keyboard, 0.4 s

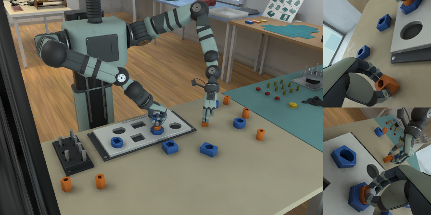R -11 634 1017, 2 100 1, 90 -3 43, 10, tips 12 27 104, 20 50 105, 5 49 105, -9 32 51. L 201 658 1095, 0 100 -1, 19 1 98, 22, tips 13 -23 104, 20 -57 105, 5 -58 105, -8 -34 56. Base. Camera 698, 1 49 87, 100 -1 0

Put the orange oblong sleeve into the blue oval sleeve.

R> a1 r8 z17 thumb 0 -8 0 index 0 9 0 middle 0 11 0 ring 0 1 2 L> r5 x22 thumb 1 -14 -5 index -1 8 -2 middle 0 8 -1 ring 0 0 -1
